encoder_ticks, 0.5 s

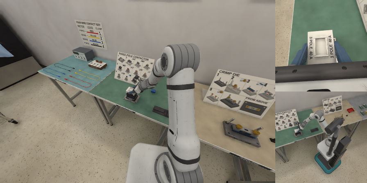R joints -17 33 115 89 38 46, 565 301 101, 22 71 -67, 96 -29 0, 57. Torso joints 504. Base. Head 9 46. Camera 3 162 687, 69 10 -72, 15 -99 0
1851,2418,3355,3064,2480,2575,57,504,0,0,2048,2146,2573

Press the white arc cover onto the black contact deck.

1850,2435,3354,3084,2479,2549,48,504,0,0,2048,2145,2573
